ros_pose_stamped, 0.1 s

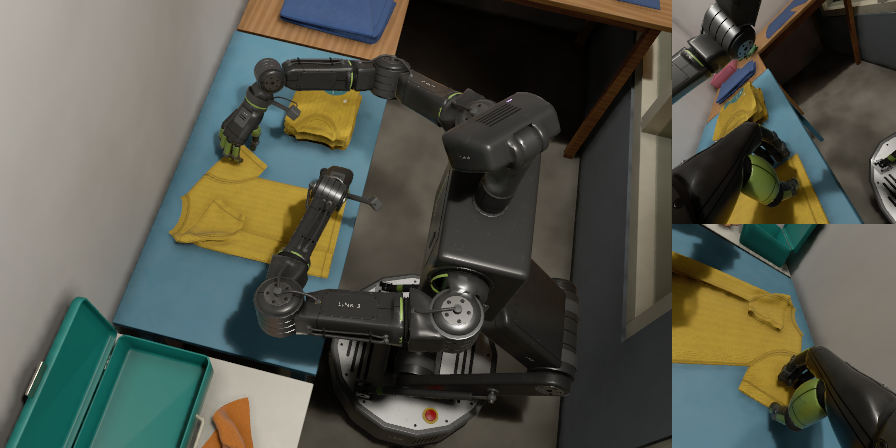R 573 -209 809, -2 0 -100, 53 85 -1, 32, tips 15 23 124, 21 70 125, 4 70 125, -12 71 122, -28 72 109. L 313 -138 813, 1 0 -100, 1 100 0, 32, tips 15 -24 124, 21 -70 126, 4 -70 125, -12 -70 121, -28 -72 109. Base. Camera 238 673 2234, 4 -46 -89, -97 -22 7
right_pose: {position: {x: 0.5726, y: -0.2090, z: 0.8091}, orientation: {x: -0.274, y: -0.962, z: 0.002, w: 0.007}}
right_gripper: {position: 0.0317}
right_thumb: {thumb_x: 0.0153, thumb_y: 0.0233, thumb_z: 0.1243}
right_index: {index_x: 0.0211, index_y: 0.0697, index_z: 0.1253}
right_middle: {middle_x: 0.0042, middle_y: 0.0702, middle_z: 0.1251}
right_ring: {ring_x: -0.0123, ring_y: 0.0708, ring_z: 0.1219}
right_little: {little_x: -0.0280, little_y: 0.0722, little_z: 0.1090}
left_pose: {position: {x: 0.3134, y: -0.1380, z: 0.8129}, orientation: {x: 0.004, y: 1.000, z: -0.002, w: 0.005}}
left_gripper: {position: 0.0316}
left_thumb: {thumb_x: 0.0152, thumb_y: -0.0235, thumb_z: 0.1243}
left_index: {index_x: 0.0207, index_y: -0.0702, index_z: 0.1257}
left_middle: {middle_x: 0.0042, middle_y: -0.0700, middle_z: 0.1254}
left_ring: {ring_x: -0.0124, ring_y: -0.0701, ring_z: 0.1214}
left_little: {little_x: -0.0275, little_y: -0.0721, little_z: 0.1088}
base: {forward: 0.0000, left: 0.0000, turn_left: 0.000}

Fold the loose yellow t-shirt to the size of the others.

right_pose: {position: {x: 0.5739, y: -0.2089, z: 0.8078}, orientation: {x: -0.274, y: -0.962, z: 0.002, w: 0.007}}
right_gripper: {position: 0.0320}
right_thumb: {thumb_x: 0.0154, thumb_y: 0.0234, thumb_z: 0.1241}
right_index: {index_x: 0.0208, index_y: 0.0700, index_z: 0.1248}
right_middle: {middle_x: 0.0043, middle_y: 0.0709, middle_z: 0.1252}
right_ring: {ring_x: -0.0126, ring_y: 0.0703, ring_z: 0.1220}
right_little: {little_x: -0.0279, little_y: 0.0722, little_z: 0.1090}
left_pose: {position: {x: 0.3137, y: -0.1375, z: 0.8119}, orientation: {x: 0.004, y: 1.000, z: -0.002, w: 0.005}}
left_gripper: {position: 0.0315}
left_thumb: {thumb_x: 0.0151, thumb_y: -0.0232, thumb_z: 0.1243}
left_index: {index_x: 0.0207, index_y: -0.0701, index_z: 0.1257}
left_middle: {middle_x: 0.0042, middle_y: -0.0704, middle_z: 0.1253}
left_ring: {ring_x: -0.0124, ring_y: -0.0709, ring_z: 0.1219}
left_little: {little_x: -0.0275, little_y: -0.0722, little_z: 0.1088}
base: {forward: -0.0001, left: 0.0000, turn_left: 0.000}
